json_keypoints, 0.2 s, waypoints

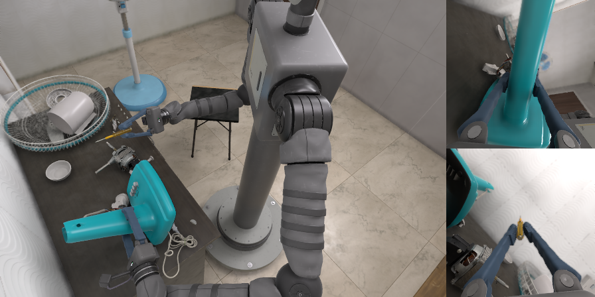R 528 3 920, 64 69 34, 14 -54 83, 13. L 491 316 888, 41 -91 -11, -36 -27 89, 48. Camera 292 672 1675, -10 -61 -79, -99 8 7
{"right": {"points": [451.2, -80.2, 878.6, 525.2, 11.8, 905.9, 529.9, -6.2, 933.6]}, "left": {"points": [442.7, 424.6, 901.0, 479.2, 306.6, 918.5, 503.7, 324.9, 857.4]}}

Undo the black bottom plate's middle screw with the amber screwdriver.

{"right": {"points": [440.4, -63.0, 886.3, 524.6, 19.0, 912.2, 529.9, 6.5, 926.9]}, "left": {"points": [430.3, 428.7, 890.9, 483.1, 318.9, 908.0, 497.7, 331.5, 857.0]}}
